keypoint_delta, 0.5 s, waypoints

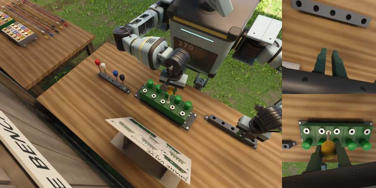R 125 635 406, 1 100 1, -92 1 39, 30. L 450 733 211, -1 100 0, 80 1 -60, 14. Base. Camera 904, -3 85 52, 100 3 0

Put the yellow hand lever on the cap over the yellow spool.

R569515453472499527527499473 L500501500501500500501500500 B500500500
